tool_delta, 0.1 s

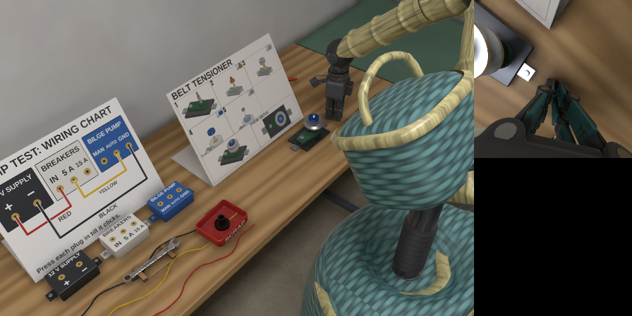R 263 1006 1259, 0 100 0, 39 0 92, 8. Base. Camera 1874, -4 69 73, 100 6 0

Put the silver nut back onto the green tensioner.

R500500502500500500492 B500500500
